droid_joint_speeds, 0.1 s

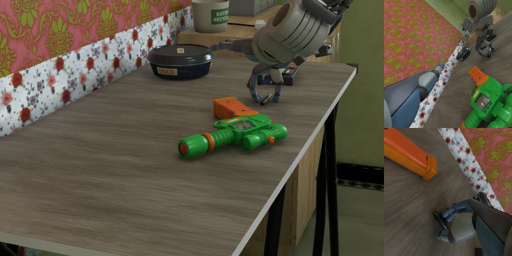R joints 22 51 8 97 35 -8 -47, 789 -298 13, -1 -9 -100, 99 -17 0, 28, tips 12 19 105, 20 59 106, 5 60 105, -9 34 55. L joints 8 44 8 99 99 42 -139, 804 14 138, 28 -32 -91, -58 69 -43, 24, tips 47 -87 62, 22 -119 83, 3 -128 85, -15 -122 82. Torso joints 468. Camera 664 1171 446, 19 -93 -33, -98 -20 -2

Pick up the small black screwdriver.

[0.00, 0.00, 0.00, 0.00, 0.00, 0.00, 0.00, 0.64, 0.000, 0.000, 0.000, 0.000, 0.000, 0.000, 0.000, 0.000, 0.000, 0.000, 0.000, 0.000, 0.00, 0.00, 0.00, 0.00, 0.00, 0.00, 0.00, 0.70, 0.000, 0.000, 0.000, 0.000, 0.000, 0.000, 0.000, 0.000, 0.000, 0.000, 0.000, 0.000, 0.000]
